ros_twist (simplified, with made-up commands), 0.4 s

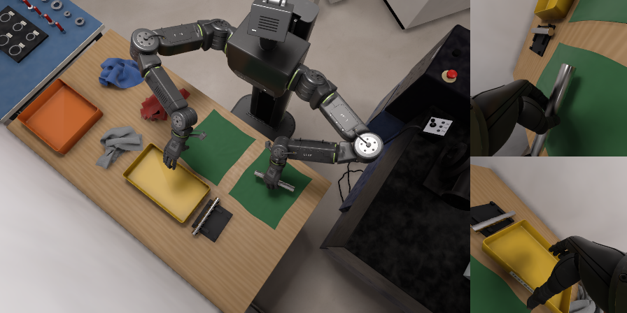R 554 -73 992, 0 0 -100, 100 0 0, 81, tips 13 -10 103, 18 89 104, 3 90 105, -11 90 102, -24 88 86. L 404 282 875, -9 35 -93, -99 10 14, 17, tips 15 -24 104, 14 -54 106, 4 -53 105, -10 -49 101, -23 -50 92. Base. Camera 705 287 2095, -24 -16 -96, -55 84 0

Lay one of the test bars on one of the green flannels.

right_twist: {linear: {x: 0.000, y: 0.000, z: 0.000}, angular: {x: 0.00, y: 0.00, z: 0.00}}
right_gripper: {position: 0.081}
right_thumb: {thumb_x: 0.000, thumb_y: 0.000, thumb_z: 0.000}
right_index: {index_x: 0.000, index_y: 0.000, index_z: 0.000}
right_middle: {middle_x: 0.000, middle_y: 0.000, middle_z: 0.000}
right_ring: {ring_x: 0.000, ring_y: 0.000, ring_z: 0.000}
right_little: {little_x: 0.000, little_y: 0.000, little_z: 0.000}
left_twist: {linear: {x: -0.051, y: 0.009, z: -0.051}, angular: {x: 0.00, y: 0.00, z: 0.00}}
left_gripper: {position: 0.002}
left_thumb: {thumb_x: -0.003, thumb_y: 0.000, thumb_z: 0.000}
left_index: {index_x: 0.000, index_y: 0.002, index_z: -0.002}
left_middle: {middle_x: 0.000, middle_y: 0.000, middle_z: 0.000}
left_ring: {ring_x: 0.000, ring_y: 0.000, ring_z: 0.000}
left_little: {little_x: 0.000, little_y: 0.000, little_z: 0.000}
cmd_vel: {linear: {x: 0.000, y: 0.000}, angular: {z: 0.000}}
